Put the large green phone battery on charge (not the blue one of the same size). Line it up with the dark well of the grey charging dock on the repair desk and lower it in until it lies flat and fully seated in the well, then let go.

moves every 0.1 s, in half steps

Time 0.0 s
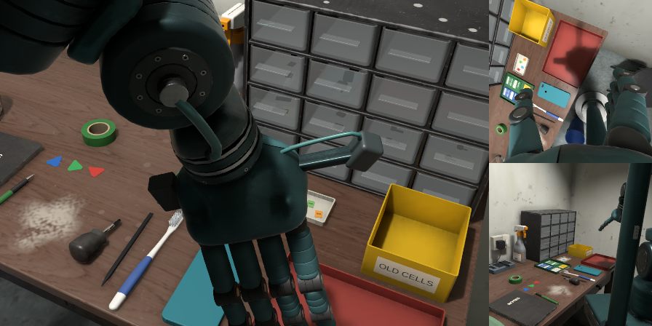C540 R511592329535592517500519402126t500424645i535574647m512574647r488574647l465574647

hold
R499502515497490499500t500503500i500496500m500496500r500496500l500496500
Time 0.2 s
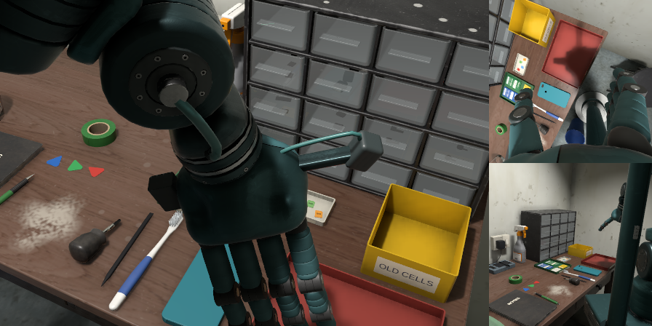C540 R511592329535592517500519402126t500424645i535574647m512574647r488574647l465574647

R497504537492474496500t500507500i500493500m500493500r500493500l500493500
R495508563489458493500t500510500i500490500m500490500r500490500l500490500
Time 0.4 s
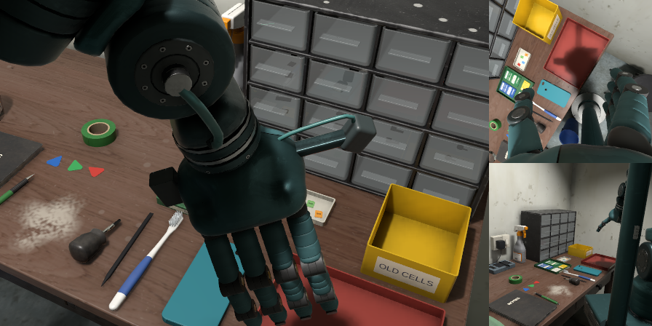C540 R511592334534592518513515402121t500429645i535568647m512568647r488568647l465568647

R489512583487446492500t500510499i500490499m500490499r500490499l500490499
R483514598484438490500t500509499i500490499m500490499r500490499l500490499
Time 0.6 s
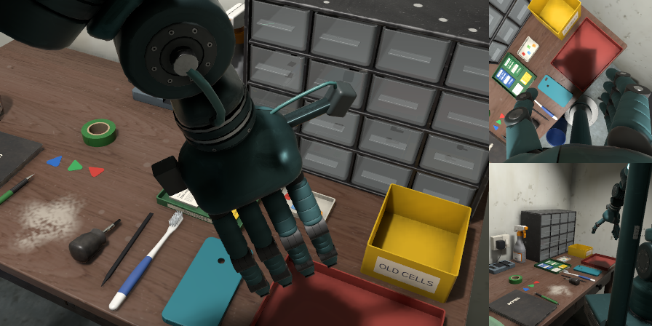C540 R509594343533592521533509406108t500435645i535561647m512561647r488561647l465561647

R478512602484436488500t500508500i500490500m500490500r500490500l500490500
R472514603486436488500t500507499i500495500m500495500r500495500l500495500
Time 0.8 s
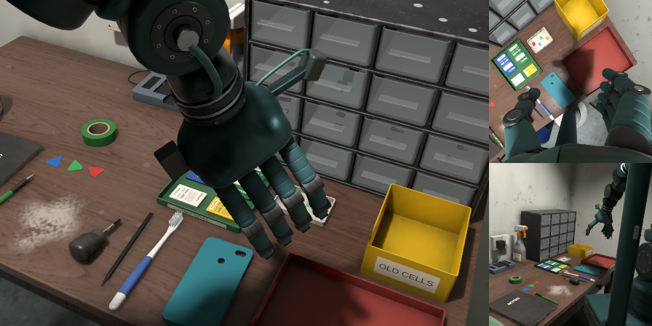C540 R507595354532592523555501416099t500439645i535556646m512556646r488556646l465556646

R466514605486438488500t500507499i500495500m500495500r500495500l500495500
R463514602488442487500t500502500i500498500m500498500r500498500l500498500
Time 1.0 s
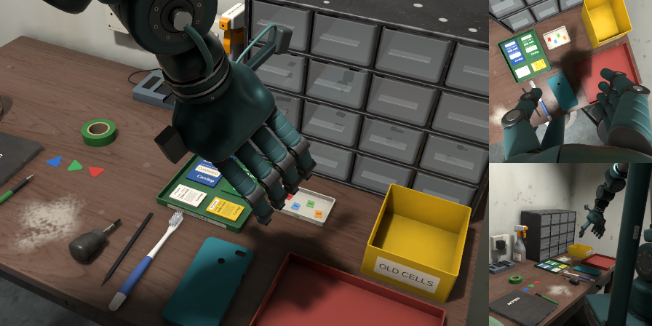C540 R503597366531592524572494431093t500442645i535553646m512553646r488553646l465553646

R458514599488442489500t500511502i500492501m500492501r500492501l500492501
R453514597490444488500t500499500i500499500m500499500r500499500l500499500
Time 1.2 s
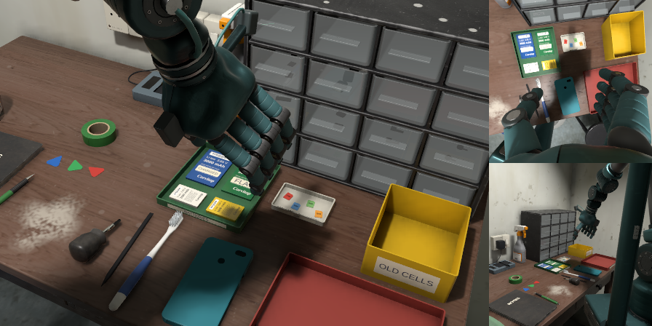C540 R498598376529592527585488448088t500444645i535550647m512550647r488550647l465550647

R450514594490444488500t500502499
R445514591490446488500t500506500i500499500m500499500r500499500l500499500
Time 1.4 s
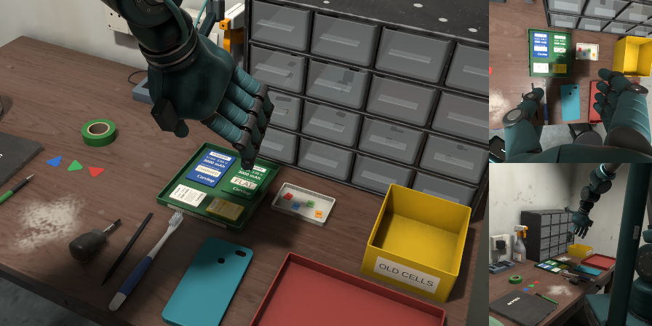C540 R493600386528592529593483467089t500444645i535551647m512551647r488551647l465551647

R440514590490446488500t500501499i500501500m500501500r500501500l500501500
R437514587492446488500i500501500m500501500r500501500l500501500
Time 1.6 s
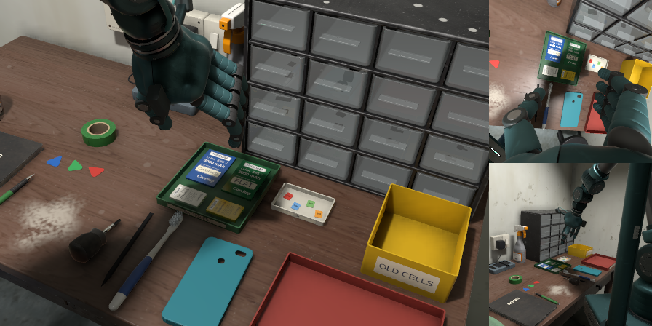C540 R486601396526592531596477486086t500446645i535551647m512551647r488551647l465551647

R435516588492446488500
R435518586492448488500
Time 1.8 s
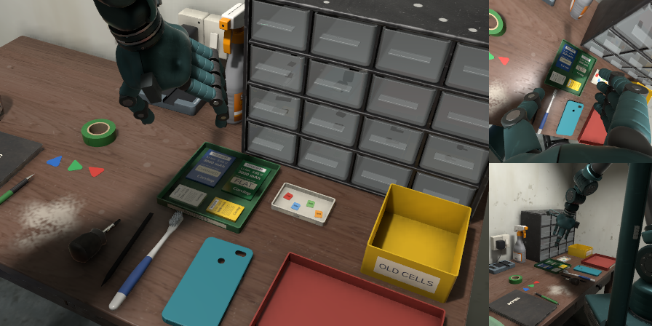C540 R479603405524592532596473506088t500446645i535552647m512552647r488552647l465552647

R432518584490448488500
R434522584490446488500
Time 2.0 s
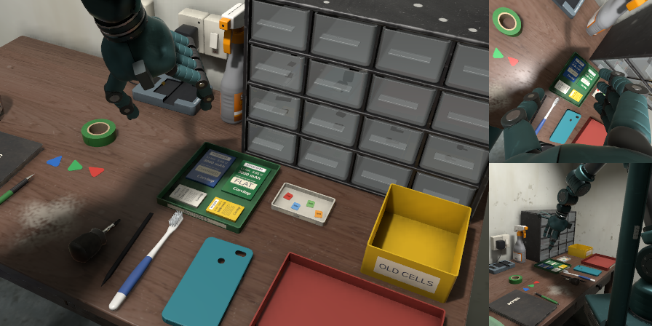C540 R472605414522592533592469525088t500445644i535552647m512552647r488552647l465552647

R435524586488444489500
R442530588486444490500
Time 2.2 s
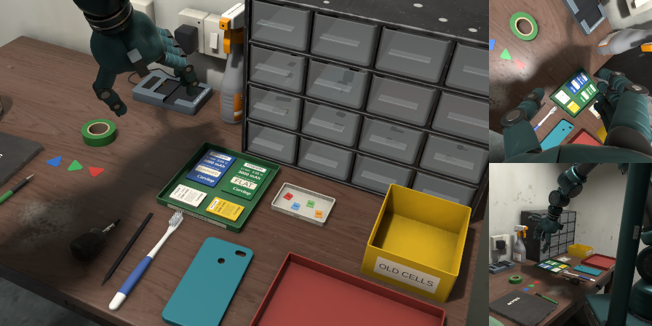C540 R465608423519593533583467545088t500445644i535552647m512552647r488552647l465552647

R447536590486446490500
R461544590483448493500
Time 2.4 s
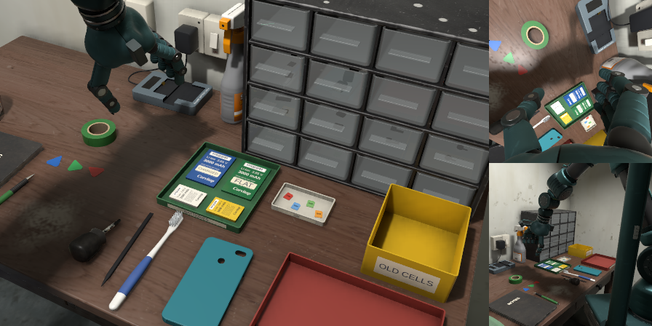C540 R460612432516594531571467562088t500445644i535552647m512552647r488552647l465552647

R477550593480448496500
R494558592473452500500
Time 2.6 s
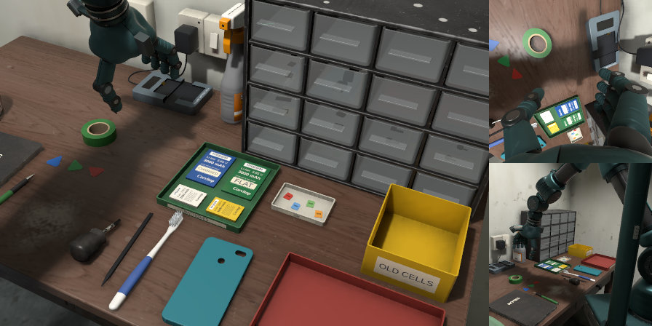C540 R458618442511596525557473577088t500445644i535552647m512552647r488552647l465552647

R508562590468458506500
R517560579468468510500
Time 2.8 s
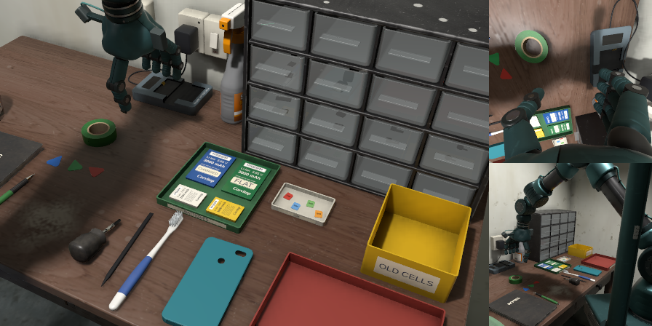C540 R459624451506599514546485587088t500445644i535552647m512552647r488552647l465552647

R519552561468478512500
R516538543472488511500
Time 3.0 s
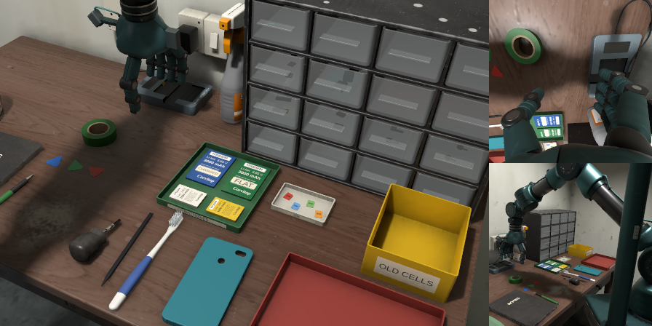C540 R461628456502600505541494591088t500445644i535552647m512552647r488552647l465552647

R510522526480496509500
R506510513
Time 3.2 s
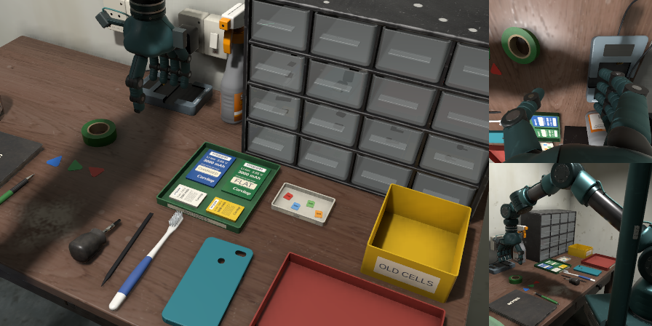C540 R462631459498600496539504592088t500445644i535552647m512552647r488552647l465552647

R503506503496502501500
hold
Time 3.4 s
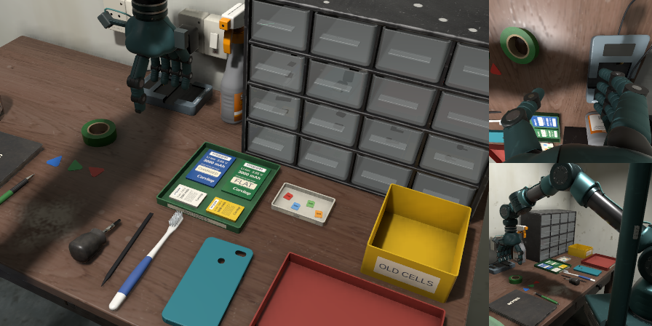C540 R462632459498600495540505592088t500445644i535552647m512552647r488552647l465552647

R500504500
hold
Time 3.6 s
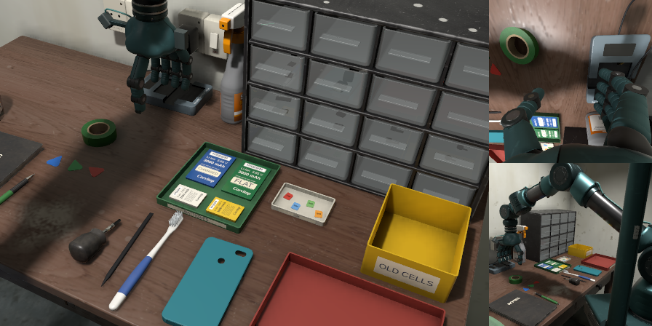C540 R462632459498600495540505591088t500445644i535552647m512552647r488552647l465552647

R500504500
hold
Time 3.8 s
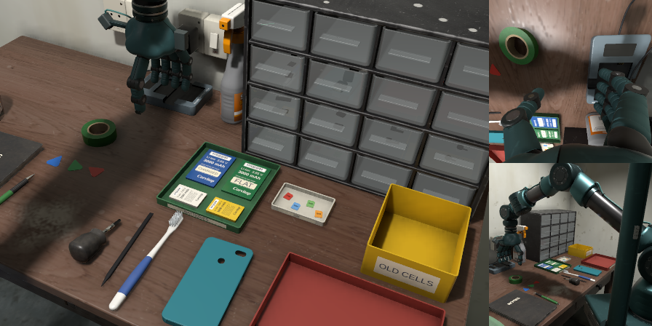C540 R462632459498600495540505591088t500445644i535552647m512552647r488552647l465552647

hold
hold
R504508505
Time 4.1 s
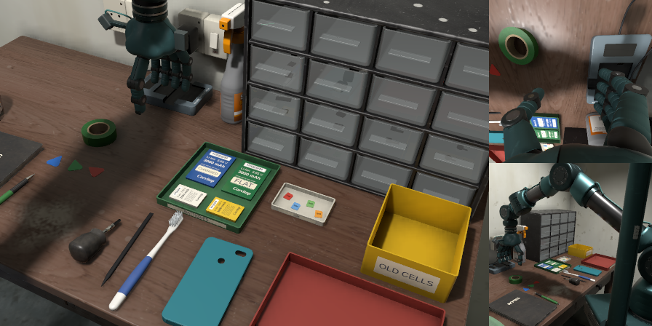C540 R462632459498600495540505591088t500445644i535552647m512552647r488552647l465552647

R509518510
R509526510
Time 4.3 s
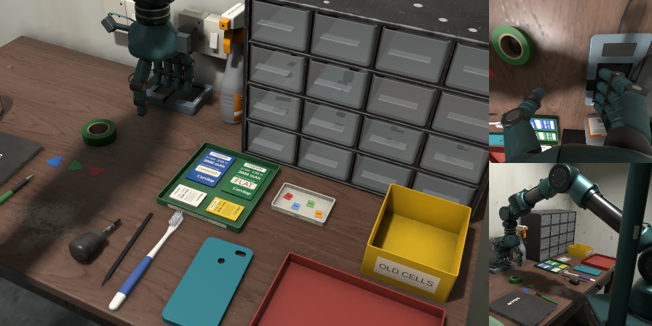C540 R463634460498600495540505591088t500445644i535552647m512552647r488552647l465552647

R506524506
R503522503
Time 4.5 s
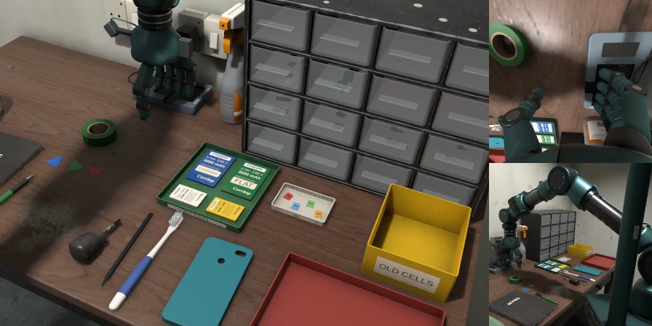C540 R464637461498600495540505591088t500445644i535552647m512552647r488552647l465552647

R501518502
R497510499502504499500
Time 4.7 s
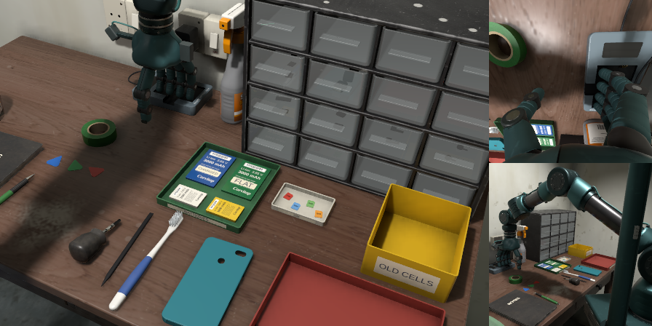C540 R464639461498600495540505591088t500445644i535552647m512552647r488552647l465552647

R492504494500508500500
R486502488498514501500
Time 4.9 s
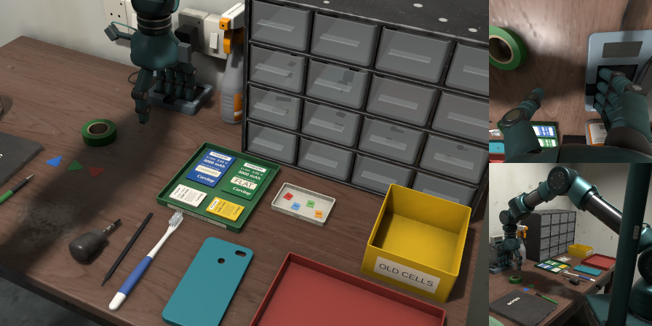C540 R463639461498600496543504590089t500445644i535552647m512552647r488552647l465552647

R482502483499520503500
R479502481501522502500
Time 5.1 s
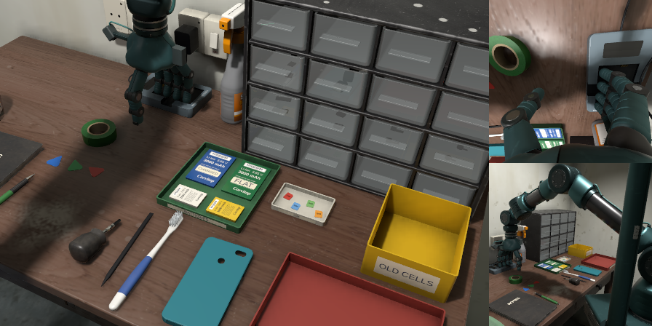C540 R461639459497600497551504586089t500445644i535552647m512552647r488553647l465553646

R479502481498522501500
R480502483498522501500
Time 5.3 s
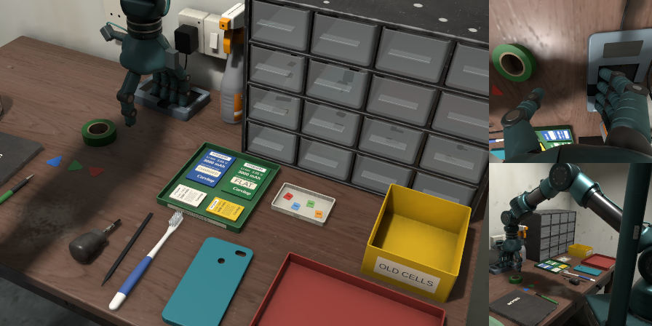C540 R459639457497600496557504582089t500445644i535552647m512552647r488553647l465554646

R483502485498522501500l500498500
R483502485500522500500
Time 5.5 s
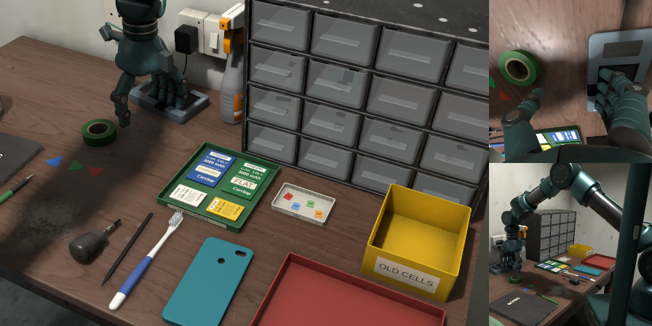C540 R457639455497600497564504577089t500445644i535552647m512552647r488553647l465553646

R482502483499522503500r500499500
R485502486499518503500l500498500
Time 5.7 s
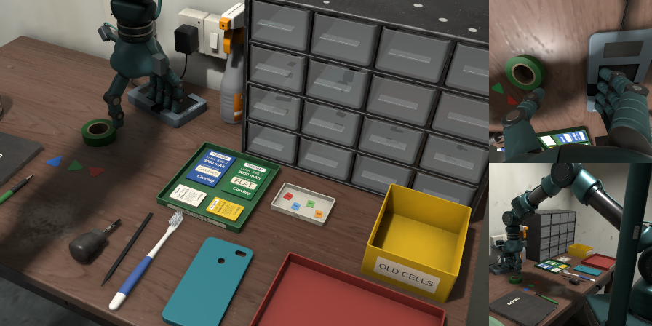C540 R456639454497600497568504573089t500446644i535552647m512552647r488553646l465553646

R488502489498516501500
R491502492498512501500
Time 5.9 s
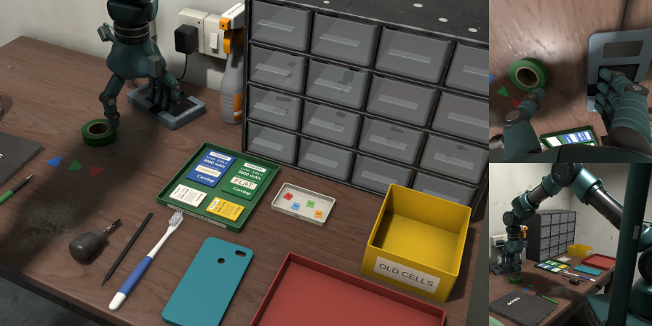C540 R454639453497600497572504569089t500446644i535552647m512552647r488553646l465553646

R494502494498508501500l500497501
R497498497
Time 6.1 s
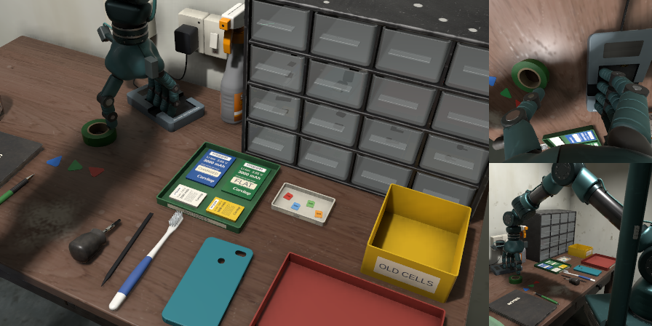C540 R454639452497600497574504567089t500446644i535552647m512552647r488553646l465553646

R497492499
R501488502
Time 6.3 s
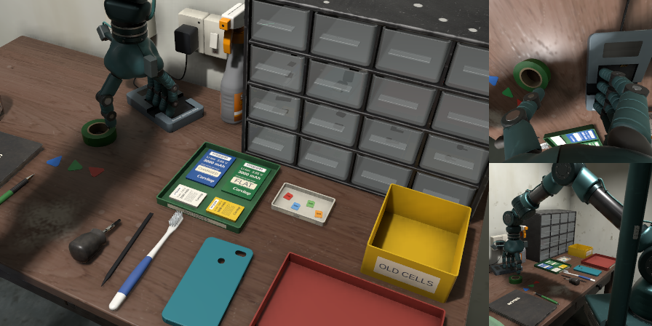C540 R453638452496600497575505566089t500446644i535552647m512552647r488552646l465551647

R501484502l500500499
R501488502l500501499
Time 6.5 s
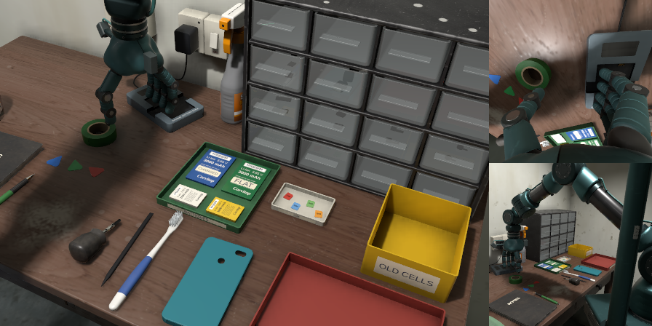C540 R453636452496600497575505566089t500446644i535552647m512552647r488552646l465550647

R500492500l500502500
hold
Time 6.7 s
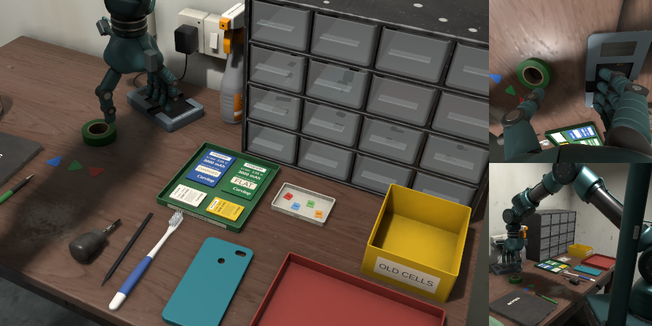C540 R453636452496600497575505566089t500445644i535552647m512552647r488552646l465552647

Rl500501500
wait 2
R499478492504500499500t500504500i500496500m500496500r500496500l500497500
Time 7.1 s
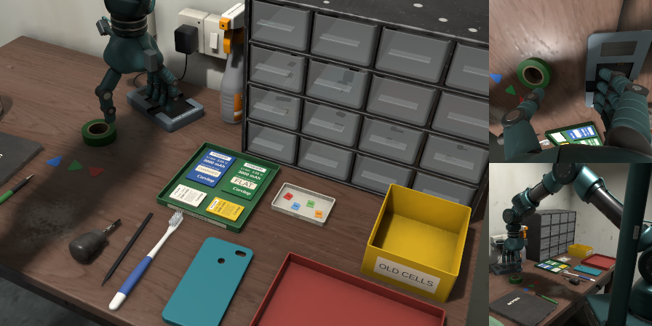C540 R453636452496600497575505566089t500445644i535552647m512552647r488552646l465552647

R498458482509498495500t500507500i500493500m500493500r500493500l500494500
R504452465524482488500t500510500i500490500m500490500r500490500l500491500
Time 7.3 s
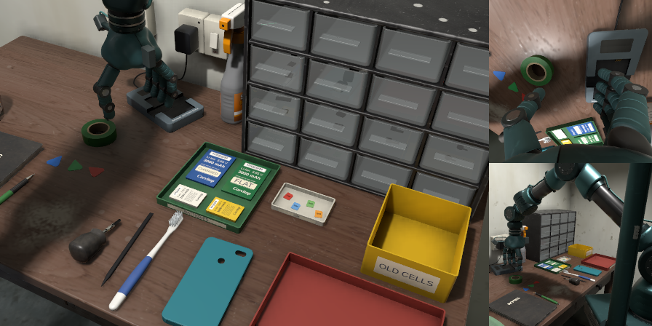C540 R453631451498600500574502567084t500448644i535549647m512549647r488549646l465550647

R511464450534462481500t500510500i500489500m500489500r500489500l500489500
R526476442532448475500t500508500i500489500m500489500r500488500l500488500
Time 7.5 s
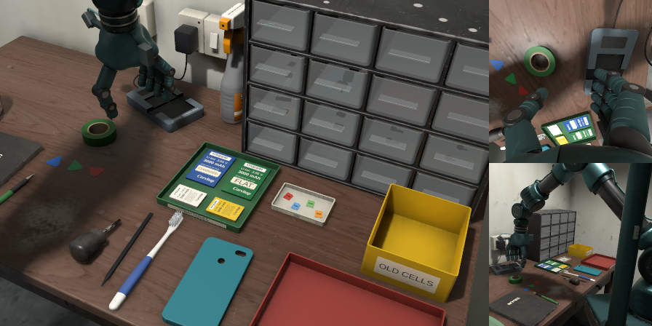C540 R455628446503599512565489575072t500453644i535543647m512543647r488543646l465544647

R537486438521442472500t500507500i500488500m500488500r500488500l500488500
R548494439508438472500t500506500i500490500m500490500r500490500l500489500
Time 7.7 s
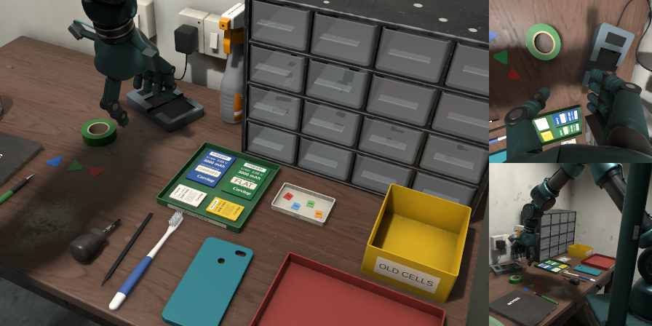C540 R458626440510597522546476586062t500456644i535536647m512536647r488536647l465537647

R557496436500436475500t500507500i500495500m500495500r500495500l500495500
R565500435492436475500t500510500i500496500m500496500r500497500l500496500
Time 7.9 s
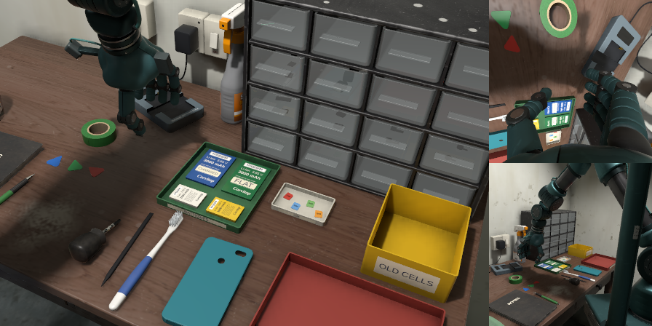C540 R464626433514596525522472593054t500459645i535532647m512532647r488531647l465531647

R570502436488436476500t500503500i500498500m500498500
R570504438486436477500t500513498i500493499m500493499r500493499l500493499
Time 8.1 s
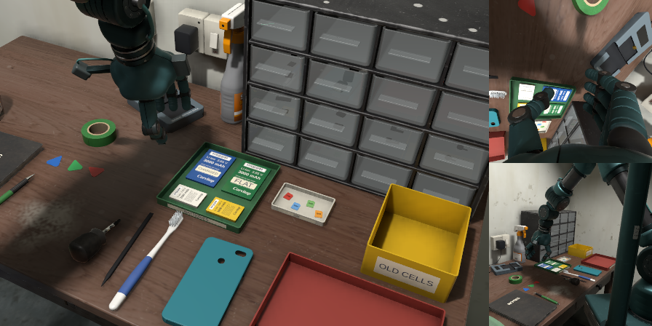C540 R470625428516595525504474596050t500462645i535531647m512531647r488531647l465531647

R571504440486436477500t500502500i500499500m500499500r500499500l500499500
R572508442485436478500t500504500
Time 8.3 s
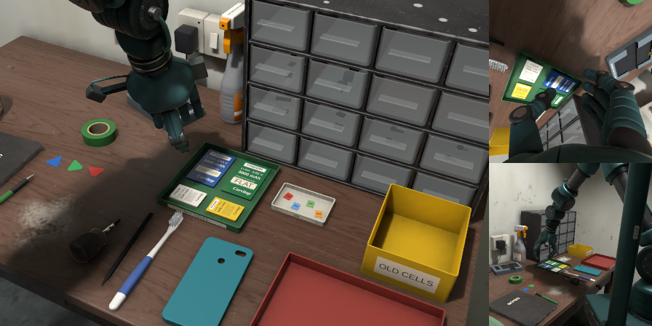C540 R479626420518595525473481594042t500467644i535527646m512527646r488527646l465527646

R571510446481434481500
R566512456479434486500
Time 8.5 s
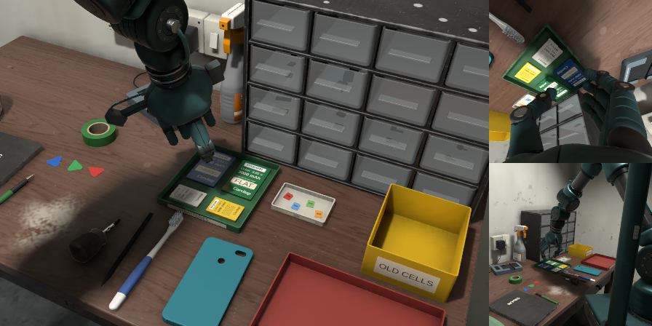C540 R487627414519595523451489586043t500467644i535529647m512529647r488529646l465529647

R562516464477436493500
R555522474473438502500t500501500
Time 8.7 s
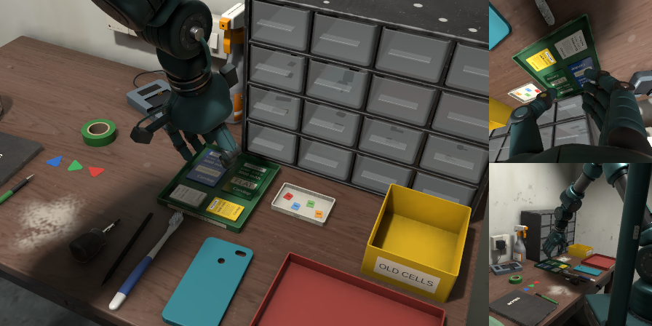C540 R492628411518596521436496576043t500468644i535529647m512529647r488529646l465529647

R548526485471440509500
R537528499474454517500
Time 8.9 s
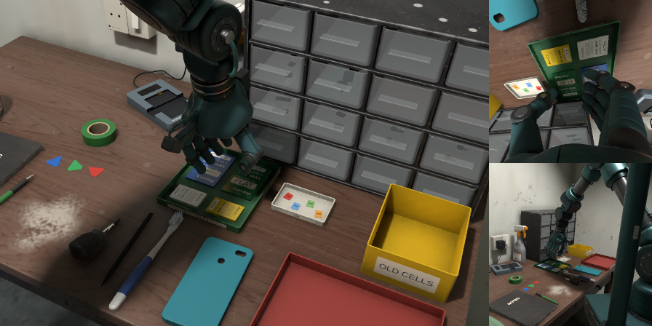C540 R498631408511599512417502556043t500468644i535529647m512529647r488529646l465529647

R528530510477470520500
R520526517484484516500
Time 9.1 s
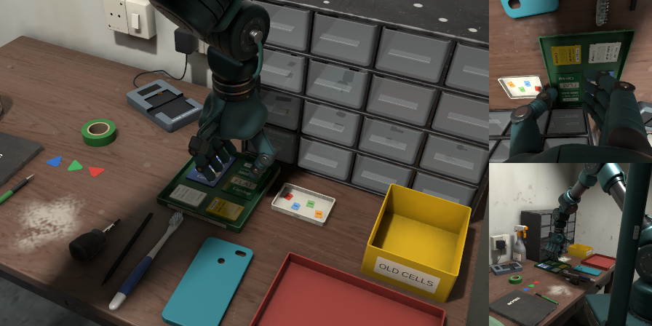C540 R501635408502600505411500546043t500468644i535529647m512529647r488529646l465529647

R512518517492494509500
R506510511
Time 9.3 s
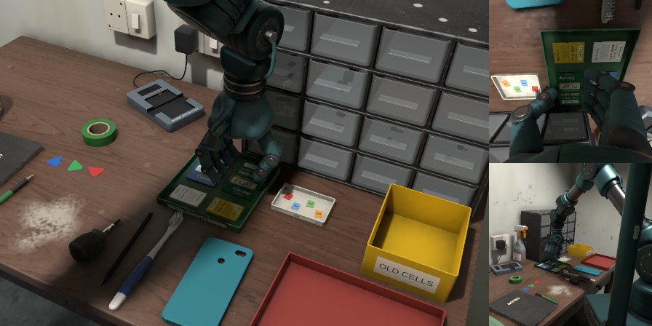C540 R503637410498600501410498543043t500468644i535529647m512529647r488529646l465529647

R501506504
R501504502
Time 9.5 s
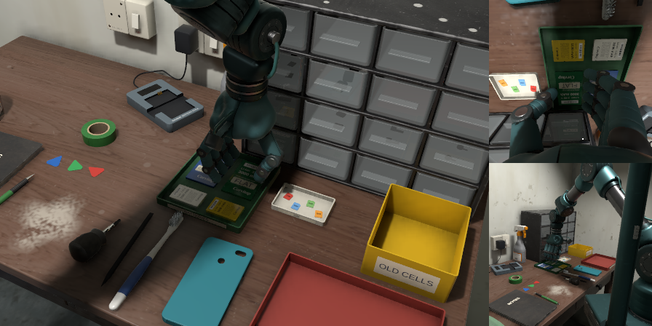C540 R503637411498600501410498543043t500468644i535529647m512529647r488529646l465529647

hold
R500502500
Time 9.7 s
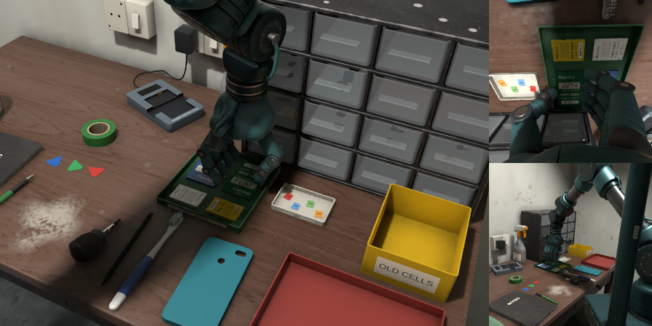C540 R503638411498600501410498543043t500468644i535529647m512529647r488529646l465529647

R500502500
hold
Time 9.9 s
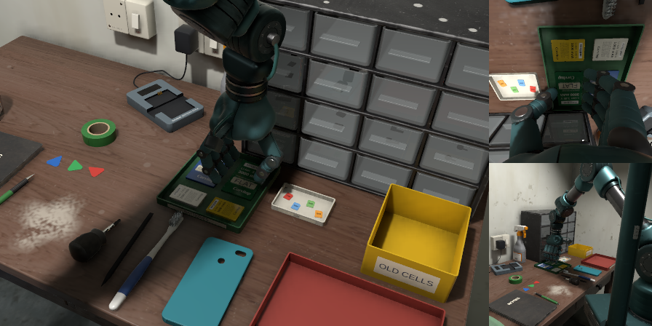C540 R503638411498600501410498543043t500468644i535529647m512529647r488529646l465529647

hold
hold
R500502500
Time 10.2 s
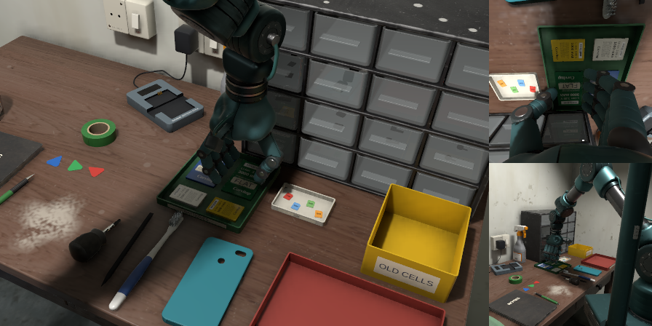C540 R503638411498600501410498543043t500468644i535529647m512529647r488529646l465529647

R500506500
R500508500
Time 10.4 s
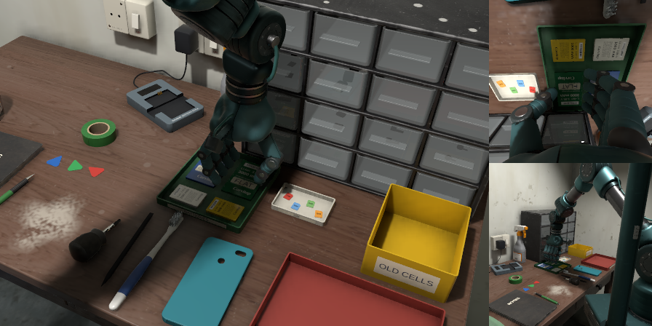C540 R503639411498600501410498543043t500468644i535529647m512529647r488529646l465529647

R500508500
R500508500
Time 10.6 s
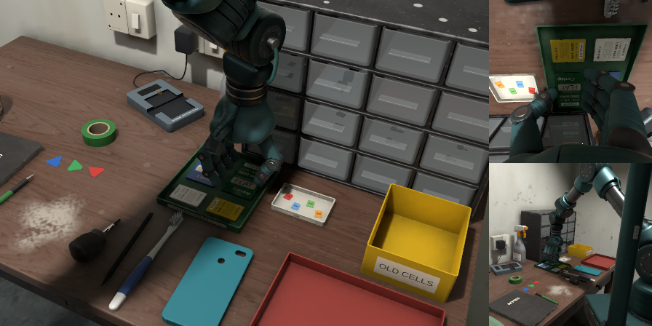C540 R503639411498600501410498543043t500468644i535529647m512529647r488529646l465529647

R501508502
R501508502
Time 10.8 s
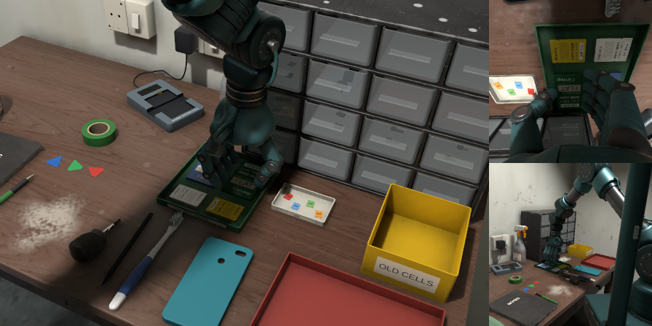C540 R503640411498600501410498543043t500468644i535529647m512529647r488529646l465529647

R500510500
R500510500
